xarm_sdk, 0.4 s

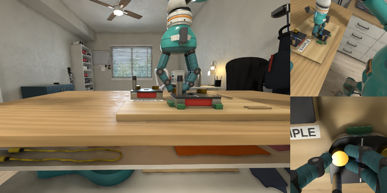R 502 -5 61, 0 0 -100, 20 -98 1, 16, tips 0 -17 145, 12 16 146, -12 16 146. L 299 268 323, 29 -84 -46, -86 -44 27, 126, tips 0 75 145, 12 -74 147, -12 -74 147. Base. Camera 179 18 86, 97 19 -17, 19 -98 0
right.set_servo_cartesian([501.6, -5.4, 61.3, 179.7, -0.2, 11.5])
right.set_gripper_position(107)
right.move_thumb(0.0, -16.9, 145.1)
right.move_index(11.5, 16.1, 146.1)
right.move_middle(-11.5, 16.0, 146.3)
left.set_servo_cartesian([298.5, 268.1, 322.6, 150.1, -57.6, -36.7])
left.set_gripper_position(850)
left.move_thumb(0.0, 75.1, 145.4)
left.move_index(11.5, -74.1, 146.5)
left.move_middle(-11.5, -74.1, 146.5)
base.move(0.0, 0.0, 0.0)

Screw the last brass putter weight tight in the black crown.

right.set_servo_cartesian([502.0, -5.4, 61.7, 179.7, -0.1, -33.7])
right.set_gripper_position(8)
right.move_thumb(0.0, -13.0, 143.8)
right.move_index(11.5, 13.6, 145.2)
right.move_middle(-11.5, 12.4, 145.4)
